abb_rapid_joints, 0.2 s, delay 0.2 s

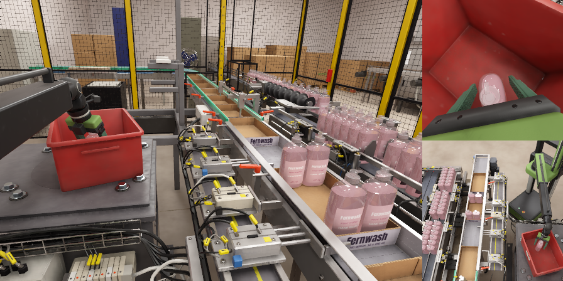R joints -45 361 -9 -70 24, 766 654 46, 34 14 -93, 37 -93 0, 85. Torso joints 684. Camera 265 -194 425, 78 51 -36, 55 -83 3
MoveAbsJ [-44.6,360.8,-8.7,-69.8,24.3], vmax, fine, tool0;
g_MoveTo 85.3;
Set_torso [683.7];

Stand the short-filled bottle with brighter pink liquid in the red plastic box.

MoveAbsJ [-44.6,360.7,-8.7,-69.8,24.4], vmax, fine, tool0;
Set_torso [702.5];
